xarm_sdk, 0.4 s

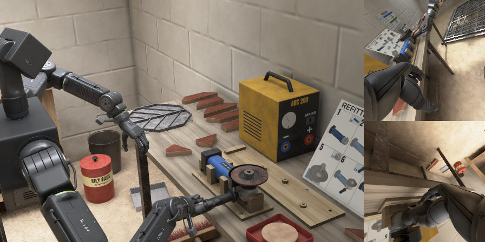R 531 -222 43, 100 1 1, 0 71 -70, 33, tips 13 16 105, 20 62 105, 5 63 105, -8 34 56, -18 33 50. L 437 191 65, 0 0 -100, -50 87 0, 62, tips 13 -2 104, 17 -76 105, 3 -77 105, -10 -77 102, -23 -76 91. Base. Camera -50 -1251 856, 39 82 -41, 89 -45 -5
right.set_servo_cartesian([531.3, -221.5, 43.1, -89.6, 45.6, -89.0])
right.set_gripper_position(352)
right.move_thumb(12.9, 16.2, 104.7)
right.move_index(19.5, 61.8, 105.2)
right.move_middle(5.0, 62.6, 105.2)
right.move_ring(-8.1, 33.9, 55.6)
right.move_little(-18.3, 32.8, 49.6)
left.set_servo_cartesian([436.7, 191.5, 64.6, -179.9, 0.0, -150.0])
left.set_gripper_position(653)
left.move_thumb(12.6, -2.2, 104.5)
left.move_index(17.2, -76.2, 105.1)
left.move_middle(3.0, -77.2, 104.8)
left.move_ring(-10.4, -76.9, 102.1)
left.move_little(-23.0, -76.3, 91.2)
base.move(0.0, 0.0, 0.0)

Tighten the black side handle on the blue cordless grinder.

right.set_servo_cartesian([531.8, -223.1, 45.6, -90.2, 20.1, -89.9])
right.set_gripper_position(344)
right.move_thumb(12.5, 17.0, 104.6)
right.move_index(19.5, 61.7, 105.2)
right.move_middle(5.0, 62.5, 105.2)
right.move_ring(-8.4, 34.5, 56.7)
right.move_little(-18.0, 32.9, 48.9)
left.set_servo_cartesian([437.2, 191.6, 64.3, -180.0, -0.1, -150.0])
left.set_gripper_position(655)
left.move_thumb(12.6, -2.1, 104.5)
left.move_index(17.2, -76.4, 105.1)
left.move_ring(-10.4, -77.1, 102.0)
left.move_little(-23.4, -78.2, 90.5)
base.move(0.1, -0.1, 0.0)
